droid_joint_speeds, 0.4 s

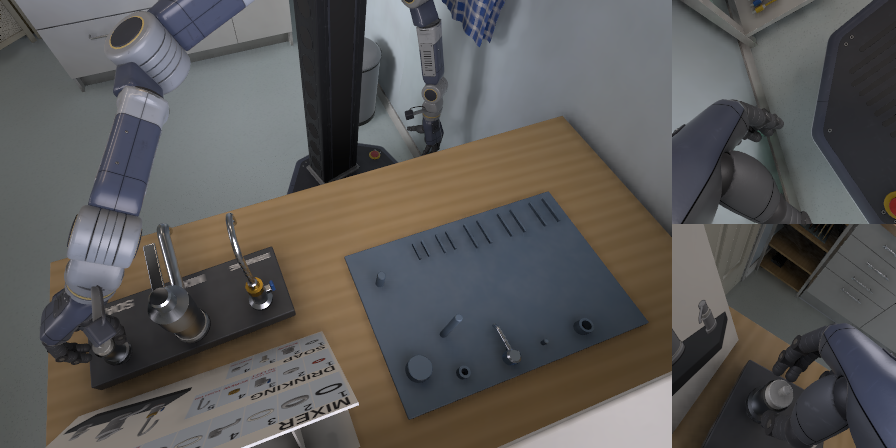R joints 79 72 -81 42 37 -64 79, 385 -779 895, 13 -3 -99, -23 -97 0, 37, tips 15 21 124, 24 72 125, 6 74 125, -10 41 62, -22 40 56. L joints -11 -19 14 38 23 -12 -24, 82 239 436, -49 0 -87, -87 0 49, 96, tips 15 12 123, 21 -106 124, 4 -106 125, -13 -107 122, -28 -104 102. Torso joints 604. Base. Camera 707 -555 1505, -41 28 -86, 57 82 0

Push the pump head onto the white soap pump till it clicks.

[0.01, 0.00, 0.00, 0.02, 0.00, -0.01, 0.00, 0.62, 0.000, 0.000, 0.000, 0.000, 0.000, 0.000, 0.002, -0.004, 0.000, 0.000, 0.000, 0.005, 0.000, 0.000, 0.003, 0.00, 0.00, 0.00, 0.00, 0.00, 0.00, 0.00, 0.00, 0.000, 0.000, 0.000, 0.000, 0.000, 0.000, 0.000, 0.000, 0.000, 0.000, 0.000, 0.000, 0.000, 0.000, 0.000, 0.000, 0.000, 0.000, 0.000]
